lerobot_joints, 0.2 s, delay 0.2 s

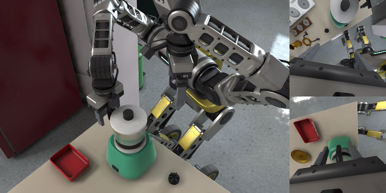R joints 136 -10 -121 70 -32 80 -47, 413 85 931, 0 0 -100, -96 -28 0, 60. L joints 167 48 -115 101 -35 115 -154, 264 232 1107, 0 0 -100, -47 -88 0, 110. Torso joints 219. Base. Camera 624 630 1609, -38 -59 -72, -84 55 0
{"right_j1.pos": 136.3, "right_j2.pos": -9.5, "right_j3.pos": -121.4, "right_j4.pos": 69.6, "right_j5.pos": -32.4, "right_j6.pos": 79.5, "right_j7.pos": -46.7, "right_grip.pos": 55, "left_j1.pos": 166.8, "left_j2.pos": 47.9, "left_j3.pos": -115.1, "left_j4.pos": 100.7, "left_j5.pos": -34.7, "left_j6.pos": 115.2, "left_j7.pos": -154.0, "left_grip.pos": 100, "t1.pos": 218.7, "forward.pos": 0.0, "left.pos": 0.0, "turn_left.pos": 0.0}

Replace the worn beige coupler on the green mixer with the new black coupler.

{"right_j1.pos": 136.3, "right_j2.pos": -9.5, "right_j3.pos": -121.3, "right_j4.pos": 69.5, "right_j5.pos": -32.5, "right_j6.pos": 79.6, "right_j7.pos": -47.1, "right_grip.pos": 0, "left_j1.pos": 166.8, "left_j2.pos": 47.9, "left_j3.pos": -115.1, "left_j4.pos": 100.7, "left_j5.pos": -34.6, "left_j6.pos": 115.2, "left_j7.pos": -154.0, "left_grip.pos": 100, "t1.pos": 218.8, "forward.pos": 0.0, "left.pos": 0.0, "turn_left.pos": 0.0}
